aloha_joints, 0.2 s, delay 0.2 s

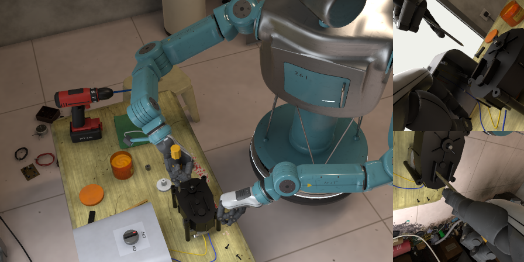R joints 79 51 -44 93 101 -64 -151, 705 -203 277, 81 49 -33, -58 59 -56, 0, tips 77 85 82, 23 38 64, 4 34 62. L joints 91 13 -84 82 46 -36 12, 665 -91 138, 27 -14 -95, -42 87 -25, 0, tips 15 -39 124, 17 -53 125, 6 -44 66. Torso joints 18. Camera 1331 165 1314, -59 -30 -75, -42 90 -3
[1.590, 0.230, -1.465, 1.425, 0.795, -0.635, 0.205, 0.00, 0.015, -0.039, 0.124, 0.017, -0.053, 0.125, 0.006, -0.044, 0.066, 1.381, 0.883, -0.761, 1.625, 1.758, -1.109, -2.629, 0.00, 0.077, 0.085, 0.082, 0.023, 0.038, 0.064, 0.004, 0.034, 0.062, 0.018]

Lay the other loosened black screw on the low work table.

[1.523, 0.200, -1.383, 1.281, 0.838, -0.634, 0.331, 0.00, 0.016, -0.043, 0.122, 0.018, -0.047, 0.123, 0.006, -0.045, 0.065, 1.382, 0.883, -0.761, 1.625, 1.758, -1.110, -2.628, 0.00, 0.064, 0.095, 0.079, 0.023, 0.042, 0.057, 0.005, 0.037, 0.056, 0.018]
